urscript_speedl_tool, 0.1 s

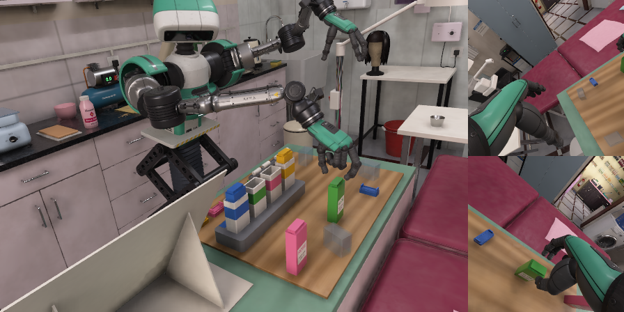R 222 401 763, 1 100 0, 80 -1 -59, 44, tips 15 18 124, 24 77 125, 6 76 125, -10 40 66, -21 39 60. L 327 182 1115, 0 100 -1, -80 1 60, 96, tips 15 12 123, 21 -106 124, 4 -106 125, -13 -107 122, -28 -104 102. Base. Camera 546, -3 40 91, 100 9 0

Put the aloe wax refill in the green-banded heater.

speedl(in_tool([0.003, 0.004, 0.037, 0.00, 0.00, 0.00]), a=5) # right
rq_move(139) # right
set_thumb([0.000, 0.000, 0.000]) # right
set_index([0.000, 0.000, 0.000]) # right
set_middle([0.000, 0.000, 0.000]) # right
set_ring([0.000, 0.000, 0.000]) # right
set_little([0.000, 0.000, 0.000]) # right
speedl(in_tool([0.000, 0.000, 0.000, 0.00, 0.00, 0.00]), a=5) # left
rq_move(0) # left
set_thumb([0.000, 0.000, 0.000]) # left
set_index([0.000, 0.000, 0.000]) # left
set_middle([0.000, 0.000, 0.000]) # left
set_ring([0.000, 0.000, 0.000]) # left
set_little([0.000, 0.000, 0.000]) # left
set_base([0.000, 0.000, 0.00])
